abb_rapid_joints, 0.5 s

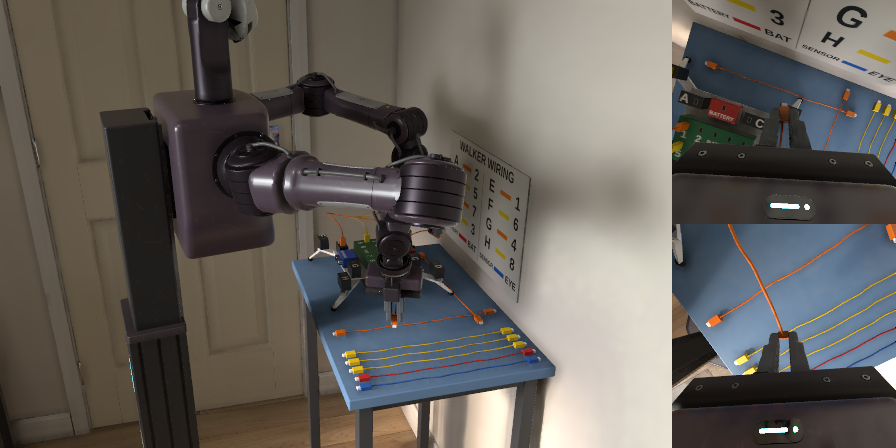R joints 102 55 -125 129 -52 -13 101, 368 -152 83, 13 20 -97, 83 -56 0, 12. L joints 95 18 -98 87 -78 -17 -14, 571 41 168, 37 4 -93, 11 -99 0, 12. Torso joints 748. Base. Camera -182 -1215 789, 34 86 -38, 93 -37 -2
T_ROB_R: MoveAbsJ [101.6,54.8,-124.5,129.5,-52.2,-13.5,101.4], vmax, fine, tool0;
T_ROB_R: g_MoveTo 11.9;
T_ROB_L: MoveAbsJ [94.5,17.6,-98.2,87.4,-77.7,-16.9,-14.4], vmax, fine, tool0;
T_ROB_L: g_MoveTo 11.9;
Set_torso [748.4];
Set_base [0.0,0.0,0.0];

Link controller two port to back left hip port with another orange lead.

T_ROB_R: MoveAbsJ [104.4,55.3,-122.1,129.4,-51.5,-8.8,97.2], vmax, fine, tool0;
T_ROB_R: g_MoveTo 0.0;
T_ROB_L: MoveAbsJ [106.1,19.2,-107.5,81.1,-79.5,10.8,-7.5], vmax, fine, tool0;
T_ROB_L: g_MoveTo 0.0;
